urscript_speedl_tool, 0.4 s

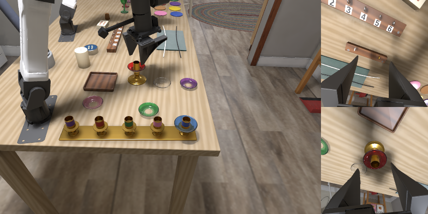R -68 372 657, 11 99 8, -59 0 81, 75. L -111 357 1095, -3 100 0, -18 -1 98, 75. Camera 471, 3 68 74, 100 -4 0

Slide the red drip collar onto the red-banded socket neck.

speedl(in_tool([0.005, 0.004, 0.053, 0.00, 0.00, 0.00]), a=5) # right
rq_move(2) # right
speedl(in_tool([0.000, 0.000, 0.000, 0.00, 0.00, 0.00]), a=5) # left
rq_move(0) # left
